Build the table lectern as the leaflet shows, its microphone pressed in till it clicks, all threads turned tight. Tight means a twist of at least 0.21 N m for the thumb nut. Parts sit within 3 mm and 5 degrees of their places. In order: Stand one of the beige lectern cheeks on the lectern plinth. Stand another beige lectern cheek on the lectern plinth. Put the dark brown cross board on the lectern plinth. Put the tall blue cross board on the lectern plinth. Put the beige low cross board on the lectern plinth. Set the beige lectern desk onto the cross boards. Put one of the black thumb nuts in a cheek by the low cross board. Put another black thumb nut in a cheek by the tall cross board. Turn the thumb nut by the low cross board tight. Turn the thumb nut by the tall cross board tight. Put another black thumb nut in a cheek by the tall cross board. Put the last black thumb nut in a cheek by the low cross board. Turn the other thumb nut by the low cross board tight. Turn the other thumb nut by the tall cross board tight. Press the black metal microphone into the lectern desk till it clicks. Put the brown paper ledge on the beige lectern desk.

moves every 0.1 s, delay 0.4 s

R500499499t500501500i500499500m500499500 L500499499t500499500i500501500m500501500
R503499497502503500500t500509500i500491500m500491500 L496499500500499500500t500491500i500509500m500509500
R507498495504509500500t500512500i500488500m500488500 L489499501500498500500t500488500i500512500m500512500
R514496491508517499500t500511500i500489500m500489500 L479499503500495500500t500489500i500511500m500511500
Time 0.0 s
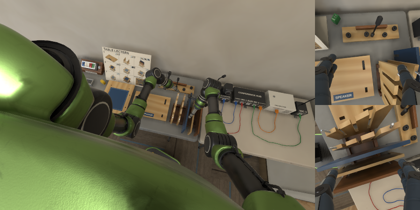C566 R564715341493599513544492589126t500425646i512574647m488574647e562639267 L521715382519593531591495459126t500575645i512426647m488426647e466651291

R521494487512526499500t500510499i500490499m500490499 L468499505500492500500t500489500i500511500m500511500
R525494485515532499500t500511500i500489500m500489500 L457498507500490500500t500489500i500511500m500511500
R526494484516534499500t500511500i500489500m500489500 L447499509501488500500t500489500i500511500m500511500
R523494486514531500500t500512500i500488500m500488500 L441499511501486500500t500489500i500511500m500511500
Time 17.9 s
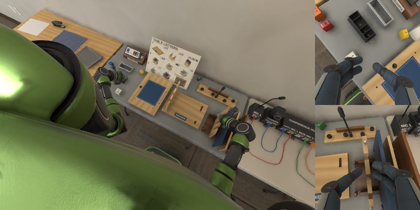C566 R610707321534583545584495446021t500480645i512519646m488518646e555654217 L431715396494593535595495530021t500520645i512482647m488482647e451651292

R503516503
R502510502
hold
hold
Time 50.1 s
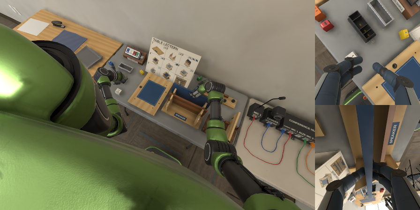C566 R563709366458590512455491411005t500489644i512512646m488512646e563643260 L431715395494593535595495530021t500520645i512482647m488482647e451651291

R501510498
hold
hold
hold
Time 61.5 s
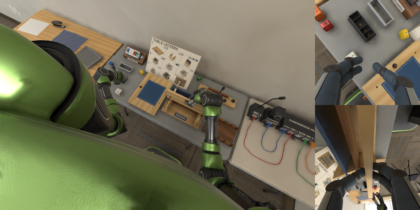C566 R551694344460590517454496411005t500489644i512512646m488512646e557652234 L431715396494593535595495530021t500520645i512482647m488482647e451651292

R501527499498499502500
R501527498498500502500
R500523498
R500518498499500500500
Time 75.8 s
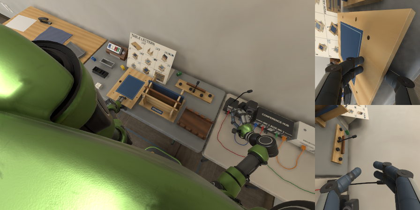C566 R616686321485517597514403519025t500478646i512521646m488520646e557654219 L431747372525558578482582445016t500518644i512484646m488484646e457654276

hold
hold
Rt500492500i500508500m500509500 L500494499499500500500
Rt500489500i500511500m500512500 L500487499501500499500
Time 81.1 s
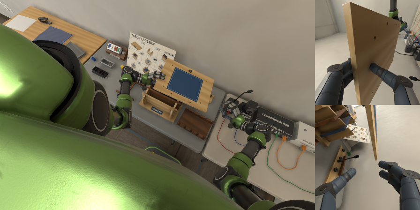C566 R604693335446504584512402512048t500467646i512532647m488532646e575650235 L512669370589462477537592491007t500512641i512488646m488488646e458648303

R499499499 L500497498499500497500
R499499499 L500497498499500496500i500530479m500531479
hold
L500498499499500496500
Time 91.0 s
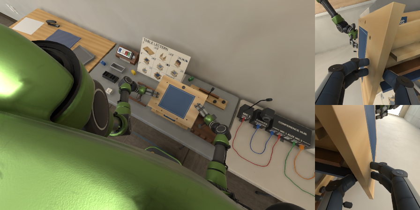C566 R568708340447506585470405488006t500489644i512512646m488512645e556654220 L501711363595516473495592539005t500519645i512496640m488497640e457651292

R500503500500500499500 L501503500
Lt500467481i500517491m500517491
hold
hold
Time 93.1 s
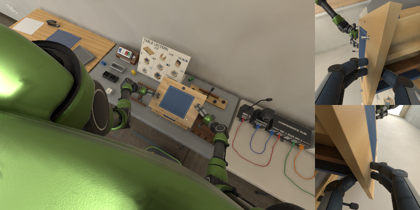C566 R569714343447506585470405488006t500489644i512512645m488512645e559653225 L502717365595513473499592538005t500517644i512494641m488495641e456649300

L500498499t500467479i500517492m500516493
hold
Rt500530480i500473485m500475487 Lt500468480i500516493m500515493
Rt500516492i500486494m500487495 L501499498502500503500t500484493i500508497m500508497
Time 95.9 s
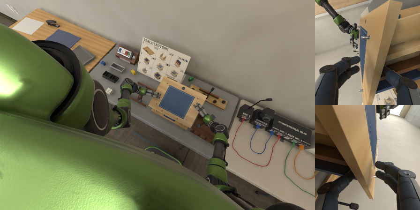C566 R569714343448506585470405488033t500474645i512524647m488524646e559653225 L502717365595513472499592538033t500526646i512476646m488476647e456649300

R520504470 L466501511500500501500
R524505465 L457500510
R523504465 L453498505
R519496472 L458493494
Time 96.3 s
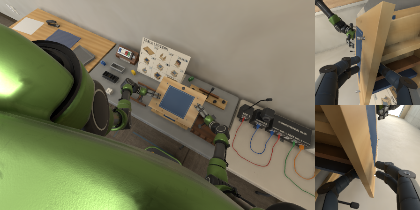C566 R571714340447506584470405488033t500474645i512524647m488524646e558653224 L500719366595518474493591540033t500526646i512476646m488476647e455649300

R513486481 L466489484
R507471489 L478487480
R503458495 L487489481
R501447498 L493493487
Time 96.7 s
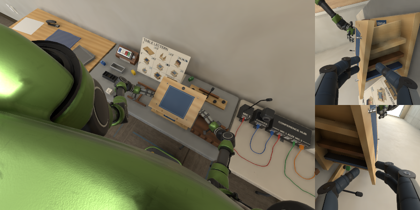C566 R579716329447506584470405488033t500474645i512524647m488524646e557654220 L486720369595518475493591540033t500526646i512476646m488476647e450647304

R500442500 L497497494
R500444500
R500451500
R500463499
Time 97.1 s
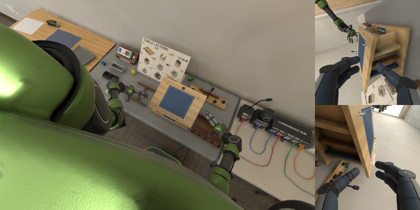C566 R582706326447507584470405488033t500474645i512524647m488524646e553654215 L478716363595519475492591540033t500526646i512476646m488476647e450650297

R500473498
R500485498
hold
R500498499
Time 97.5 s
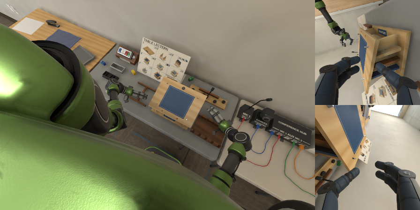C566 R582687326447507585469406489033t500474645i512524647m488524646e550653212 L478716363595519474493591540033t500526646i512476646m488476647e451650297

hold
hold
B500501500
B500508500
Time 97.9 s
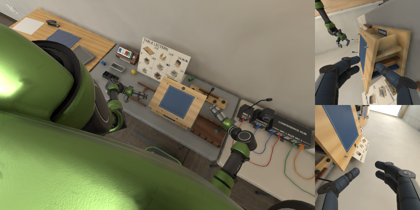C566 R582682326447506584470405488033t500474645i512524647m488524646e550653212 L478716363595519474493591540033t500526646i512476646m488476647e450650297

B500520500
B500534499
B500545499
B500552500
B500554500
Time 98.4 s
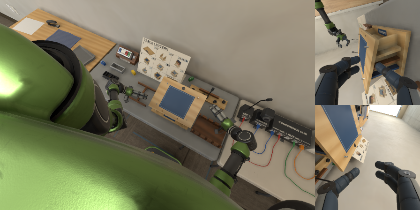C565 R581682326447506584470405488033t500474645i512524647m488524646e547653213 L477715363595519474492591540033t500526646i512476646m488476647e448650298

B500551500
B500543499
B500531499
B500518500
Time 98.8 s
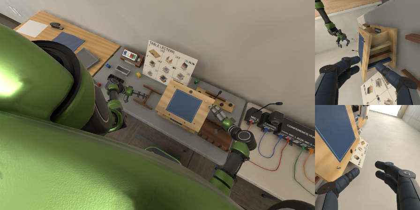C566 R581682326447506584470405488033t500474645i512524647m488524646e547653213 L477716363595519474493591540033t500526646i512476646m488476647e448650299

B503505500
B511499500
B524499500
B536500500
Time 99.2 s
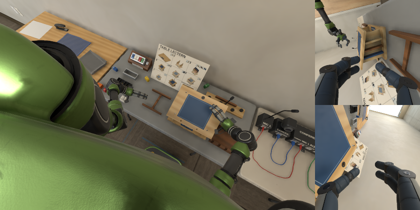C566 R583682325447507584469406488033t500474645i512524647m488524646e552653211 L479716362595518474493592540033t500526646i512476646m488476647e453650295

B545500500
B550501500
B551501500
B547501500
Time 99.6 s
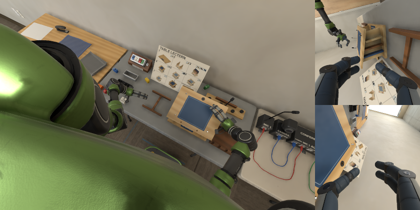C565 R582682327447506585470406487033t500474645i512524647m488524646e551653217 L478715364595519475493591541033t500526646i512476646m488476647e452650302

B540500500
B529500500
B516499500
hold
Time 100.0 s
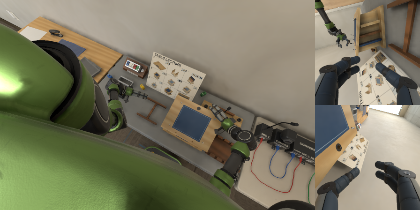C566 R582683325447507584470405488033t500474645i512524647m488524646e551653212 L478716362595519474493592539033t500526646i512476646m488476647e451650297

B500500500
B501500500
B503500500
B504500500
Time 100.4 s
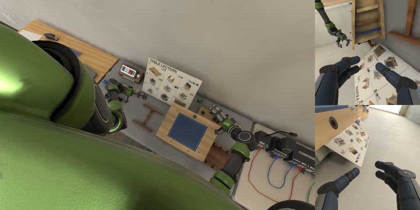C566 R581682324447506584470405488033t500474645i512524647m488524646e548653209 L477716361595519474493592540033t500526646i512476646m488476647e449650294

B505500500
B506500500
B507500500
B507500500
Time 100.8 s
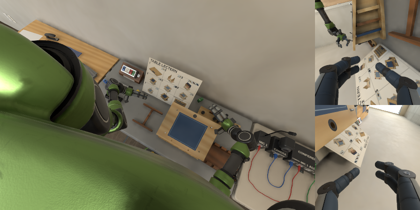C565 R582682326447506584470406488033t500474645i512524647m488524646e551653213 L478715363595519474493591540033t500526646i512476646m488476647e451650298

B507500500
B508500500
B509500500
B510500500
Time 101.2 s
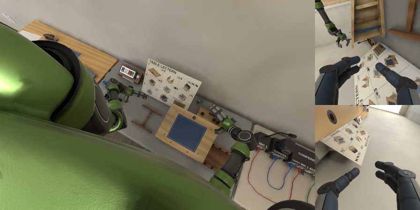C566 R582682326447506584470405488033t500474645i512524647m488524646e550653212 L477716363595519474493591540033t500526646i512476646m488476647e451650297

B510500500
B510500500
B510500500
B511500500
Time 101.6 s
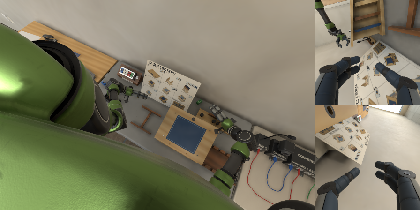C566 R582682326447506584470405488033t500474645i512524647m488524646e550653212 L478716363595519474493591540033t500526646i512476646m488476647e451650298

B511500500
B511500500
B511500500
B511500500
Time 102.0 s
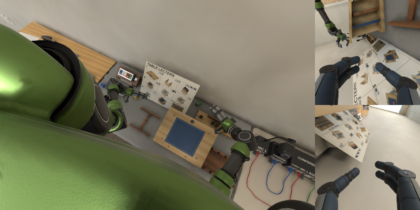C566 R582682326447506584470405488033t500474645i512524647m488524646e550653212 L478716363595519474493591540033t500526646i512476646m488476647e451650297

B510500500
B510500500
B510500500
B510500500
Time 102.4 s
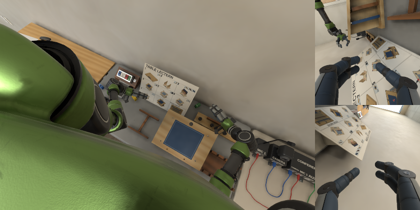C566 R582682326447506584470405488033t500474645i512524647m488524646e550653212 L478716363595519474493591540033t500526646i512476646m488476647e451650297

B509500500
B508500500
B507500500
B507500500
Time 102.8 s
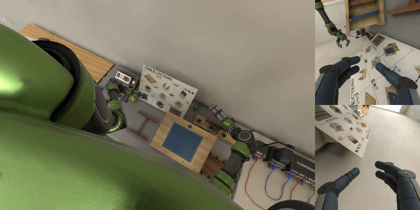C566 R582682326447506584470405488033t500474645i512524647m488524646e550653212 L478716363595519474493591540033t500526646i512476646m488476647e451650297

B506500500
B505500500
B505500500
B504500500
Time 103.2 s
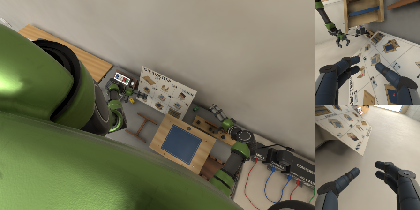C566 R582682326447506584470405488033t500474645i512524647m488524646e550653212 L477716363595519474493591540033t500526646i512476646m488476647e451650297

B503500500
hold
hold
hold
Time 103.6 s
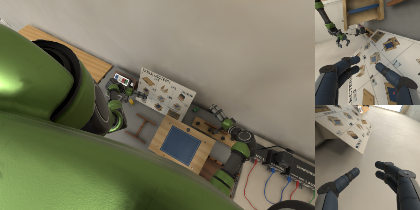C566 R582682326447506584470405488033t500474645i512524647m488524646e550653211 L478716363595519474493591540033t500526646i512476646m488476647e450650297

hold
hold
hold
hold
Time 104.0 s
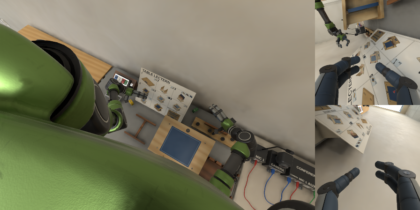C566 R582682326447506584470405488033t500474645i512524647m488524646e550653211 L477716362595519474493591540033t500526646i512476646m488476647e450650297

hold
hold
hold
hold
hold
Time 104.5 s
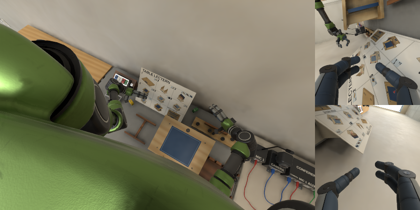C566 R582682326447506584470405488033t500474645i512524647m488524646e550653212 L478716363595519474493591540033t500526646i512476646m488476647e450650297

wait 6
R505502495497498496500 L506495496496497502500
R511504491494495490500 L513491493490494505500
R520508484489491482500 L523484489482489510500
R527512478484487475500 L533478485475485514500
R534516473479483468500 L543472480468480517500
R539518469475480463500 L550470477463476519500
R541520467473478459500 L554473476460472521500
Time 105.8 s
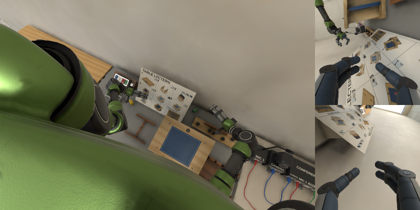C566 R584683324445514582464407491033t500474645i512524647m488524646e551653213 L480714361595520477488594533033t500526646i512476646m488476647e453651291

R542521466472477458500 L553479476460470521500
R541522466471477457500 L548487479464471519500
R540523466472478457500 L541494481469473516500
R537526468473479459500 L533498485476478512500
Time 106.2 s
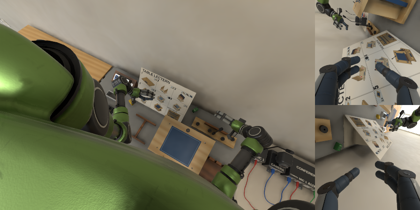C566 R595690315443554562432427501033t500474645i512524647m488524646e556654219 L495705356593534490465593490033t500526646i512476646m488476647e458653277

R533531471476480462500 L527501488481482510500
R525541478481485471500 L528502488482481510500
R515552485488490481500 L533503487480477512500
R507560492494495491500 L541504483476470514500
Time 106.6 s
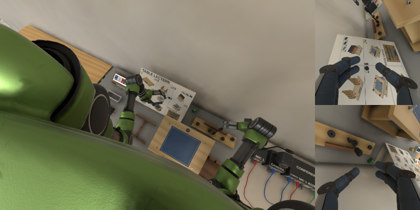C566 R610699302469592524405469496033t500474645i512524647m488524646e557654221 L511701349585553503458569442033t500526646i512476646m488476647e459654272

R502563496 L547505480473465516500
R500559499 L546505480474465516500
R499552499 L541505482478468514500
R499539499 L532504485483473511500
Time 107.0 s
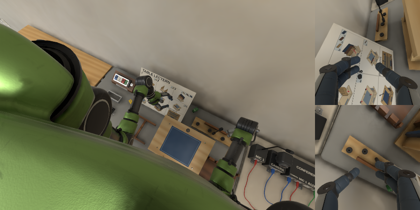C566 R620714295498600501401498483033t500474645i512524647m488524646e556654219 L522702345575566509468548418033t500526646i512476646m488476647e459654272

R499527499 L527503488486477509500
R499514500 L528505488486476509500
L533509486485472511500
L542516483483465513500
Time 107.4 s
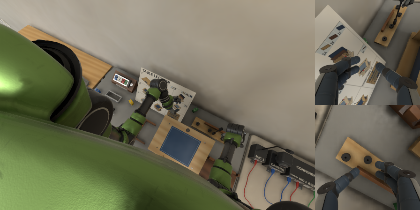C566 R620735294499600500402499482033t500474645i512524647m488524646e558653222 L537705339556582514499518402033t500526646i512476646m488476647e460654275

L549524480482458515500
L552532478482455515500
L552537478483455515500
L549542480485457514500
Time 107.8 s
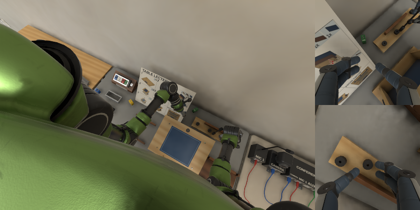C566 R620740294500600500402500482033t500474645i512524647m488524646e559653223 L548707334540590515528503404033t500526646i512476646m488476647e465653278

L546544482488460513500
L536544485491468510500
L525542489494477507500
L513535494497487504500
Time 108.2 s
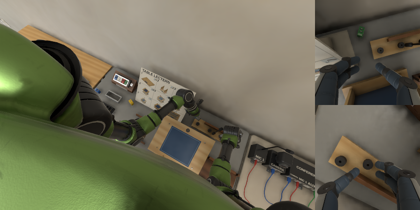C566 R620740294500600500402500482033t500474645i512524647m488524646e558653223 L565719327515598509573495432033t500526646i512476646m488476647e476651285

R499499499 L505526498498493502500
L500515500
hold
hold
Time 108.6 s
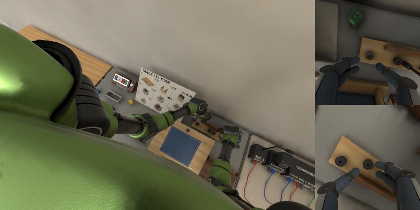C566 R620740294500600500402500482033t500474645i512524647m488524646e558653223 L576733323501600501592499461033t500526646i512476646m488476647e488647289

hold
hold
hold
hold
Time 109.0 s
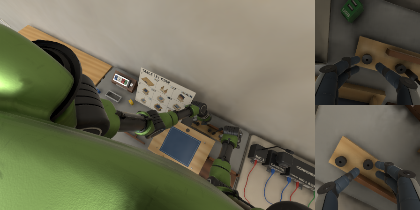C566 R620740294500600500402500482033t500474645i512524647m488524646e558653223 L577740322500600500594500467033t500526646i512476646m488476647e493645291

R499499500 L498499500
hold
hold
R498499500
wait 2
R499504500500500499500 L499504500501500499500
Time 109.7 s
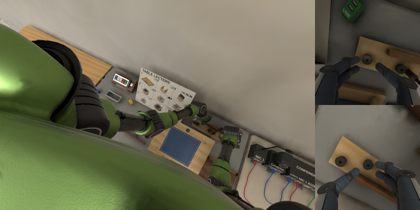C566 R620740294500600500402500482033t500474645i512524647m488524646e558653223 L577740322500600500594500466033t500526646i512476646m488476647e493645291

R500509499 L500509500
R500514499 L500514500
R500515499 L500515500
R499514500 L499514499500501500500
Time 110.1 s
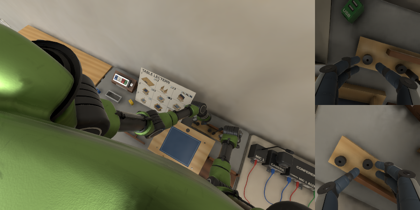C566 R619740294500600500402500482033t500474645i512524647m488524646e558653223 L577740322500600500594500466033t500526646i512476646m488476647e493645291

R499512500 L499512499
hold
R499503499
L499500500
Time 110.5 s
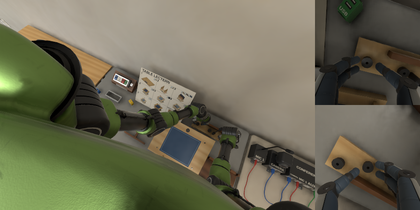C566 R620745294500600500402500482033t500474645i512524647m488524646e559653225 L577745322500600500594500466033t500526646i512476646m488476647e497643293

hold
hold
hold
Rt500504500i500496500m500496500 Lt500496500i500504500m500504500
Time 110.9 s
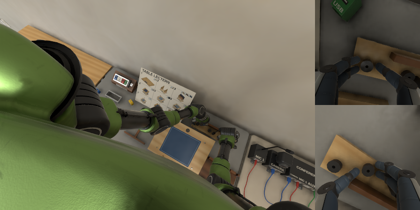C566 R620747294500600500402500482033t500474645i512524647m488524646e560653226 L577747322500600500594500466033t500526646i512476646m488476647e498642294

Rt500511500i500490500m500490500 Lt500492500i500507500m500507500
Rt500509497i500493498m500493498 Lt500485495i500511497m500511497
Rt500501500i500498500m500498500 Lt500472486i500522491m500522491
Rt500506498i500494498m500495498 Lt500470483i500525489m500526489
Rt500521491i500483494m500483494 Lt500478489i500520492m500521491
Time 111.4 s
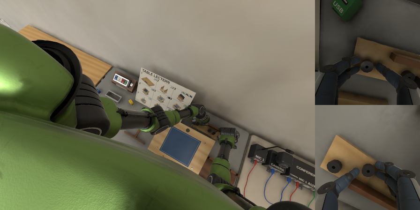C566 R620747294500600500402500482029t500476645i512523647m488522646e560653226 L577747322500600500594500466030t500524646i512478647m488477647e499641294

Rt500533481i500473488m500473488 Lt500479491m500522491
Rt500534479i500471486m500471486 Lt500479490i500521491
R499498500t500532481 L499498499t500478489m500523490
R499493500 L499492499t500477488i500521491
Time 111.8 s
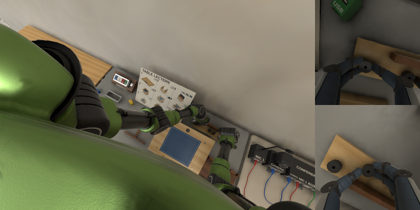C566 R620747294500600500402500482019t500482644i512518646m488518646e560653226 L577747322500600500594500466015t500515642i512483645m488482646e499641294

R500485501500499500500 L499483498501499499500t500476488i500522491m500523490
R504474503501498499500t500530483 L500470497503498498500i500522490m500524489
R510465506503497498500 L500458494505497497500t500475487i500523490m500525489
R518458513505496496500 L501446490508496495500t500474487
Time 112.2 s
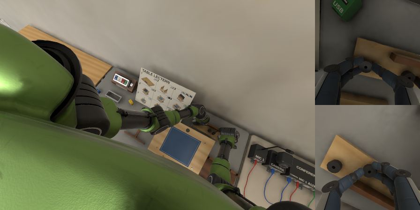C566 R620747294500600500402500482015t500485643i512517646m488517646e560653226 L577747322500600500594500466015t500516643i512484645m488483646e498642294

R526453519507494494500 L502439487511494493500t500471484i500526488m500528487
R531452523508493494500 L503434485513492491500t500470483i500527487m500529486
R534451524508492493500 L504434484513492490500
R534451525508492493500 L504439485512492491500
